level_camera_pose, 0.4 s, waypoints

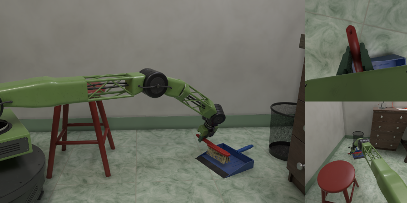R 297 756 1558, -23 88 41, 87 0 50, 21. Base. Camera 824, 0 31 95, 100 0 0
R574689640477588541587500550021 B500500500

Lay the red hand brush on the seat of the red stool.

R561656640482589543592500539000
